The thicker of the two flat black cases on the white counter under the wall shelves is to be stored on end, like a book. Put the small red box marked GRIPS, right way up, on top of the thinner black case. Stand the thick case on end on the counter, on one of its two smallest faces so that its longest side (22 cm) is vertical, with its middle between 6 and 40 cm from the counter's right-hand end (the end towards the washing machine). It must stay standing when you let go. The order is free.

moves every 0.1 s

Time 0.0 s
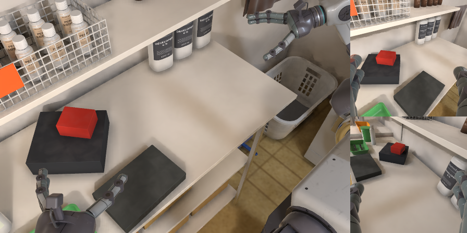C552 R565654449407534488481482596126t500425646i512574647m488574647e680706460 L458644326501531595600501499126t500575645i512426647m488426647e501708246

R502499500 L502498500
Re508493500
R501499499e521481500
R501498499e529471500
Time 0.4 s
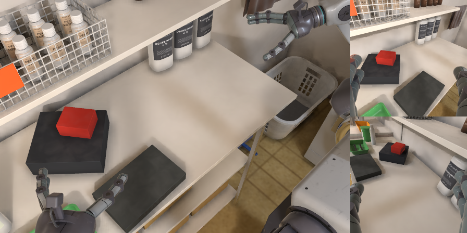C552 R565654449407534488481482596126t500425646i512574647m488574647e684703460 L458643326501531595600501499126t500575645i512426647m488426647e501707246

Re529469499 L501499499
R502499500e526471497 L501499499
Re523472495
Re519474495
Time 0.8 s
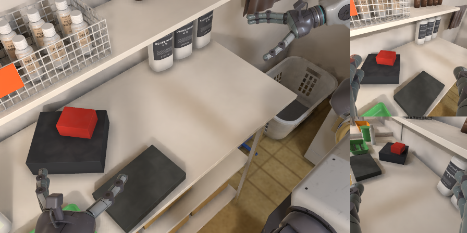C552 R565654449407534488481482596126t500425646i512574647m488574647e695690458 L458643326501531595600501499126t500575645i512426647m488426647e501708246

Re516477495
Re512481496
Re509482496
Re508484496
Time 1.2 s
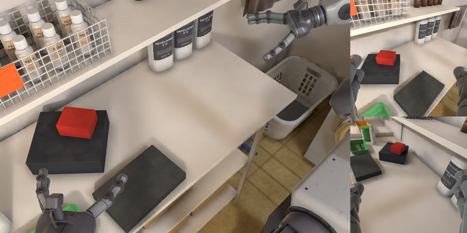C552 R565654449407534488481482596126t500425646i512574647m488574647e702681456 L458644326501531595600501499126t500575645i512426647m488426647e501708246

Re508486496
Re505488497
Re504491498
Re503490498
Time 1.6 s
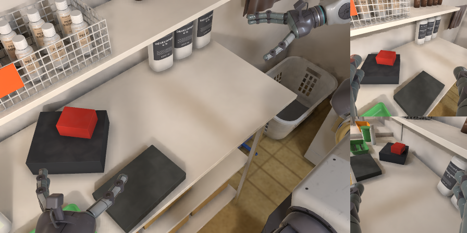C552 R565654449407534488481482596126t500425646i512574647m488574647e705675454 L458644326501531595600501499126t500575645i512426647m488426647e501708246

hold
Re502492499
hold
Re503492498
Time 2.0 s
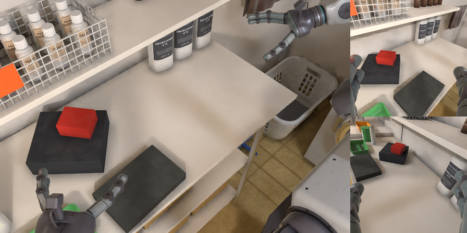C552 R565654449407534488481482596126t500425646i512574647m488574647e706672453 L458644326501531595600501499126t500575645i512426647m488426647e501708246

hold
Re502492498 Le500498499
hold
hold
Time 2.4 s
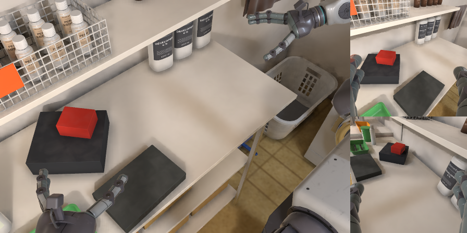C552 R565654449407534488481482596126t500425646i512574647m488574647e707670452 L458644326501531595600501499126t500575645i512426647m488426647e501707245

hold
hold
hold
R501501500e498503502 L501500500e497503503
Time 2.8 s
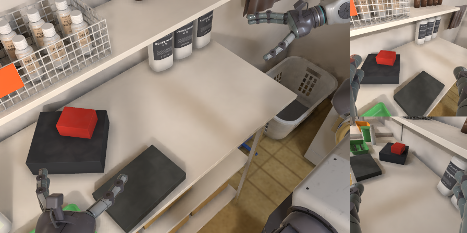C552 R565654449407534488481482596126t500425646i512574647m488574647e707670452 L458643325501531595600501499126t500575645i512426647m488426647e501707245

R500509502e495515505 L500508501e493513509
R499519503499500500500e491530509 L498518502499500499500e489525515
R498527503499500499500e491538510 L498526503e488533518
R499529501e492539509 L500528502e489536518
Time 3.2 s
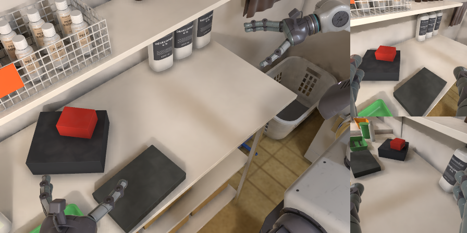C552 R564664450407535487481483597126t500425646i512574647m488574647e705680454 L457653327501532595600500499126t500575645i512426647m488426647e498716251

R501523499e494536508 L502524500e490533515
R503519497e493535508 L503519498e489529513
R504514497e491535509 L504514497e488525512
R504508497500500501500e488536512 L504508496501500501500e487519510
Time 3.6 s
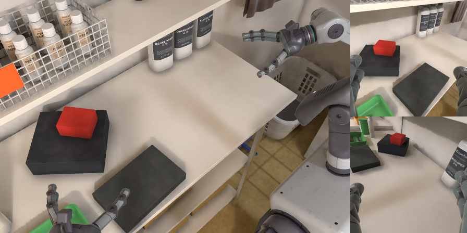C552 R564672449407535487481483597126t500425646i512574647m488574647e703694457 L458661326501532595600500499126t500575645i512426647m488426647e493729257

R504500497501500501500e487527511 L504500496e490510507
R503496498e491514507
R503494498e497501502 L503495498
Re499501501
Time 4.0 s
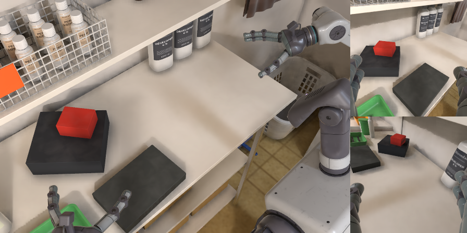C552 R565671449407534488481482596126t500425646i512574647m488574647e700700460 L458660325501531595600501499126t500575645i512426647m488426647e491731259

hold
L499501503
L496503508499501500500
L493506515498501500500
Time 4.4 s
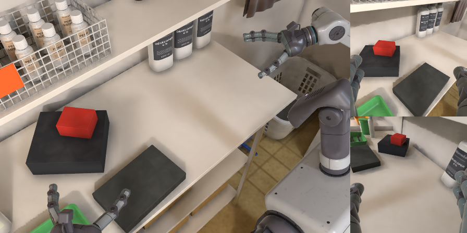C552 R565672449407534488481482596126t500425646i512574647m488574647e700701460 L457662328502532595600501498126t500575645i512426647m488426647e491732259

L487511525497501500500
L481516535496502501500
L477519544494502501500
L474521549494502500500
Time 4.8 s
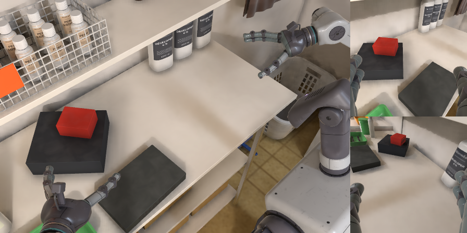C552 R565672449407534488481482596126t500425646i512574647m488574647e700701460 L449669343504539592600501495126t500575645i512426647m488426647e489728257

L473523551494502500500
L473523550494503501500
L475520547494502501500
L478518543495502501500
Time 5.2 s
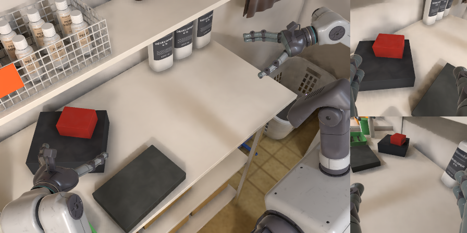C552 R565672449407534488481482596126t500425646i512574647m488574647e700701460 L438679364508547588600500490126t500575645i512426647m488426647e486711255

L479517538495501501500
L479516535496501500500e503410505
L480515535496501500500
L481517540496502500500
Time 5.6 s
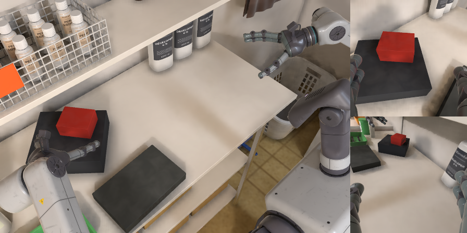C552 R565672449407534488481482596126t500425646i512574647m488574647e700701460 L429687378510553584599500488126t500575645i512426647m488426647e486679256

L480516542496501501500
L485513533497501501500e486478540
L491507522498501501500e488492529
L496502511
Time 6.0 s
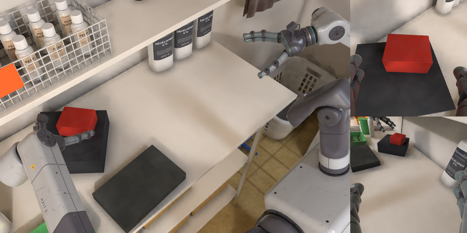C552 R565672449407534488481482596126t500425646i512574647m488574647e700701460 L423692391512557581599500486126t500575645i512426647m488426647e482667271

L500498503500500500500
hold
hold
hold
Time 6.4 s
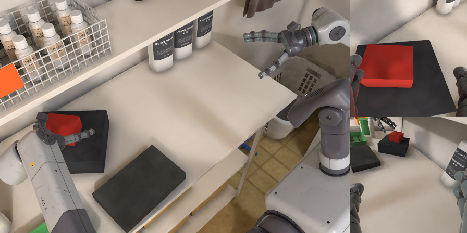C552 R565672449407534488481482596126t500425646i512574647m488574647e700700460 L423692391512557581599500486126t500575645i512426647m488426647e482666273

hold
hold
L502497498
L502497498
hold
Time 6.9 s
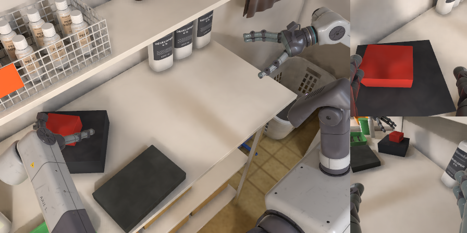C552 R565672449407534488481482596126t500425646i512574647m488574647e700701460 L423692391512557581599500486126t500575645i512426647m488426647e482666272

L501498499
hold
L500498499
L495500496e496506504
L488502494e495508506
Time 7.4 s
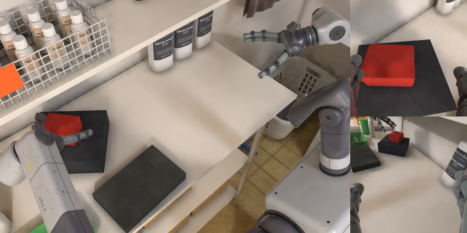C552 R565672449407534488481482596126t500425646i512574647m488574647e700701460 L422692390512557581599500486126t500575645i512426647m488426647e481667273

L478506491500499500500e493505512
L475510495e492503517
L484516509e490506520
L496520523t500497500i500504500m500504500e491505522
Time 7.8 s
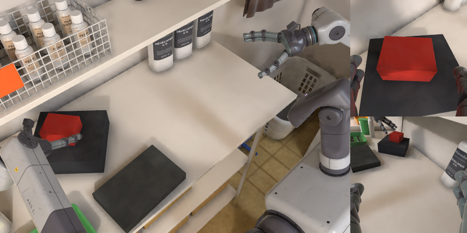C552 R565672449407534488481482596126t500425646i512574647m488574647e700700460 L414698392511557581599500486126t500575645i512426647m488426647e478669277

L503520528t500495500i500505500m500505500e492503522
L504515525t500495500i500505500m500505500e493504519
L504510518t500496500i500504500m500504500e495504514
L503507511t500496501i500503501m500503501e495504512
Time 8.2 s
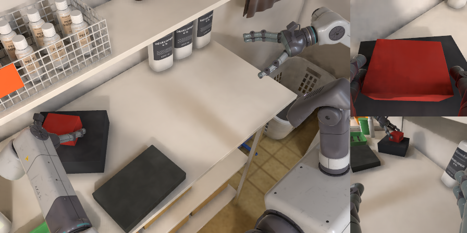C552 R565672449407534488481482596126t500425646i512574647m488574647e700701460 L415705401511558581599500487119t500569646i512433647m488433647e476671284

L502502506t500499500i500501500m500501500e497503508
Lt500497501i500503501m500503501e498502506
Lt500490503i500509502m500509502
Lt500499500i500501500m500501500
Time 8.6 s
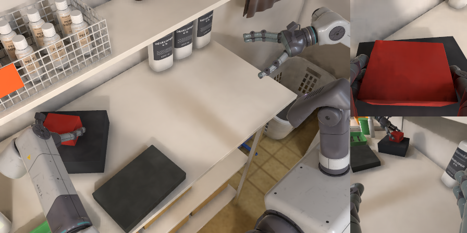C552 R565672449407534488481482596126t500425646i512574647m488574647e700701460 L415705402511557581599500487109t500563648i512438648m488438648e475672285

Lt500495501i500504501m500504501
Lt500501497i500500498m500500498
Lt500494498i500506498m500506498
Lt500492498i500507498m500507498
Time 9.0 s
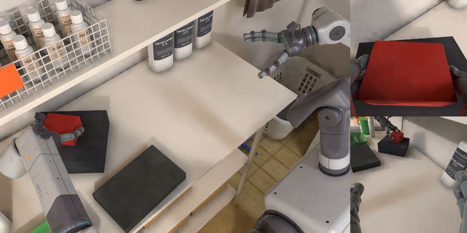C552 R565672449407534488481482596126t500425646i512574647m488574647e700701460 L415705402511557581599500487102t500560646i512441647m488441647e475672285

Lt500495500i500499500m500499500
Lt500493501i500504501m500504501
Lt500487502i500510502m500510502
Lt500484501i500514501m500514501
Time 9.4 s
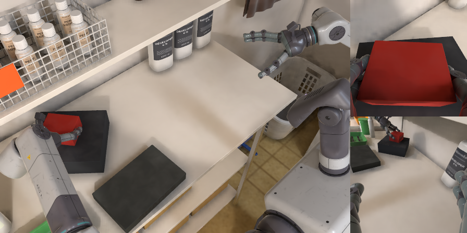C552 R565672449407534488481482596126t500425646i512574647m488574647e700701460 L415705402511557581599500487095t500555646i512443647m488443647e475672285

hold
Lt500484500i500513501m500513501
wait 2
L505491497i500513501
L510484493
L523480485500503500500
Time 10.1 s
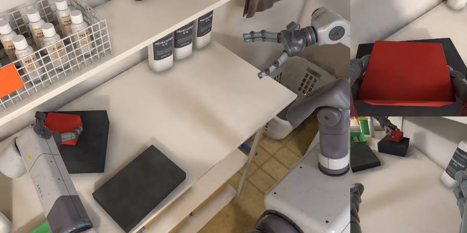C552 R565672449407534488481482596126t500425646i512574647m488574647e700701460 L416703401511557581599500487094t500554646i512444647m488444647e476671283

L534483477500505500500
L543489471500507500500
L546495469500508500500
L548498468500509500500
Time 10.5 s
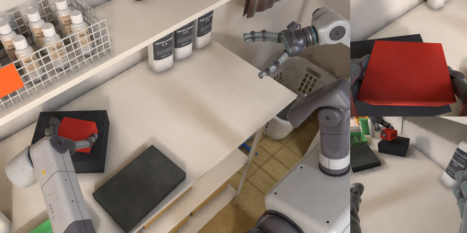C552 R565672449407534488481482596126t500425646i512574647m488574647e700701460 L432698390518557580598500478094t500554646i512444647m488444647e480677267

L549498468500509500500
L548498469500509500500
L548498469500510500500
L548498469500510500500
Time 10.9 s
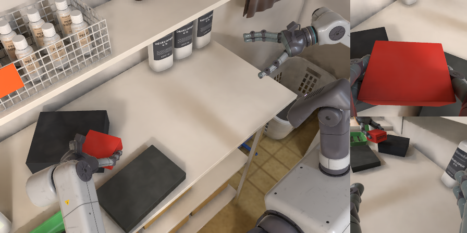C552 R565672449407534488481482596126t500425646i512574647m488574647e700701460 L452698377527557578594501466094t500554646i512444647m488444647e485694254

L548500468499509499500
L545509470499508499500e516539485
L540520473500506500500e520540486
L533529479
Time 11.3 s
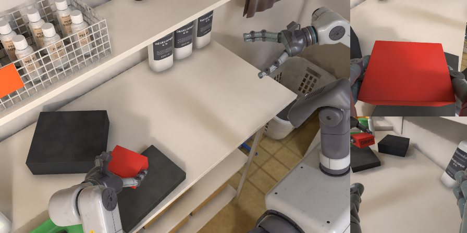C552 R565672449407534488481482596126t500425646i512574647m488574647e700700460 L470702365535557574590501457094t500554646i512444647m488444647e493712247

L524532485
L513525492499501499500
L505517496
L502508498
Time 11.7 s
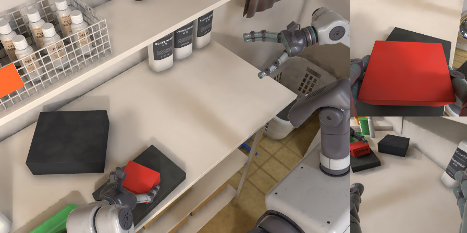C552 R565672449407534488481482596126t500425646i512574647m488574647e700701460 L477713361536557574590500456094t500554646i512444647m488444647e500723244

L501501499
hold
hold
hold
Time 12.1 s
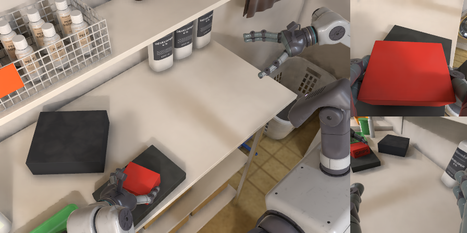C552 R565672449407534488481482596126t500425646i512574647m488574647e700701460 L477714361537557573590500456094t500554646i512444647m488444647e500724244

R498498499496501500500 Lt500488500i500510500m500510500
R493496498491502499500 Lt500496500i500503500m500503500
R487495498483504497500 Lt500501500i500499500m500499500
R481494498477506495500 Lt500501500i500499500m500499500
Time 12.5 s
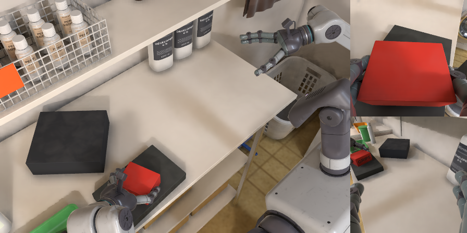C552 R561671449407534486485500599126t500425646i512574647m488574647e695703463 L477714361537557573590500456097t500556646i512442647m488442647e500724244

R477493500472508494500 Lt500501500i500498500m500498500
R475493501470509494500 Lt500502500i500498500m500498500
R474494504468509494500 Lt500507500i500494500m500494500
R473495506467509494500 L501497499t500514500i500489500m500488500
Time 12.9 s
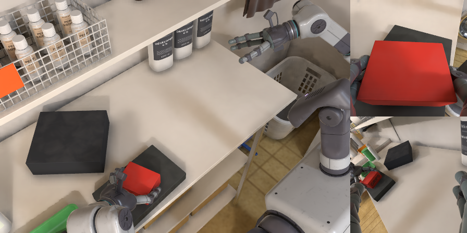C552 R550669450408535482498542591126t500425646i512574647m488574647e680704470 L476714361537557573590500456106t500561646i512438647m488438647e500724244

R473497509467509494500 L501491500498498499500t500515500i500488500m500488500
R472498510468509494500 L502483500496496497500t500510500i500490500m500490500
R467502511469509494500 L501474501493493495500t500505500
R460507509469509494500e466502506 L500469502490491494500i500498500m500498500
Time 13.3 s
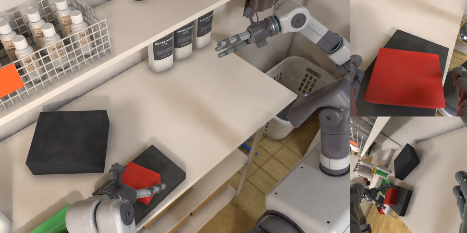C552 R536669454409533477513578561126t500425646i512574647m488574647e667705474 L476707361534561572592492463126t500574646i512426647m488426647e497720245

R449513505471508495500e459503505 L497467504488488492500
R442516501476507496500 L494471506487487491500
R438519496482506497500 L489481507485486490500
R437519492487505498500 L484490509484485489500
